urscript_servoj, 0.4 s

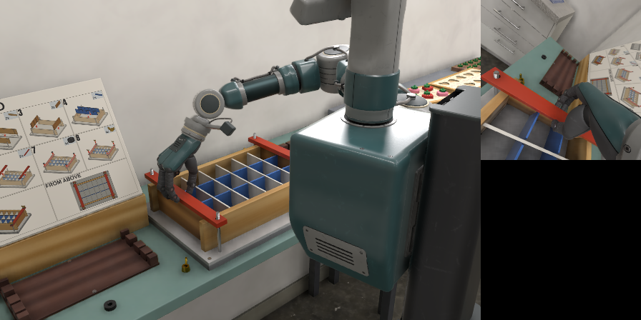R joints 95 43 -104 99 110 -47 -32, 528 -33 90, 0 -1 -100, 20 98 -1, 24, tips 15 25 124, 24 64 125, 7 65 125, -10 43 56, -22 42 51. Torso joints 649. Base. Camera -253 630 660, 60 -67 -43, -76 -65 -3
servoj([1.6621, 0.7437, -1.8102, 1.7215, 1.9285, -0.8169, -0.5600])
rq_move(191)
set_thumb([0.015, 0.025, 0.124])
set_index([0.024, 0.064, 0.125])
set_middle([0.007, 0.065, 0.125])
set_ring([-0.010, 0.043, 0.056])
set_little([-0.022, 0.042, 0.051])
set_torso([0.649])
set_base([0.000, 0.000, 0.0000])

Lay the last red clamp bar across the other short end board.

servoj([1.6685, 0.7403, -1.8291, 1.7177, 1.9379, -0.8028, -0.5700])
rq_move(230)
set_thumb([0.017, 0.034, 0.122])
set_index([0.023, 0.059, 0.124])
set_middle([0.006, 0.062, 0.123])
set_base([0.000, 0.000, -0.0001])
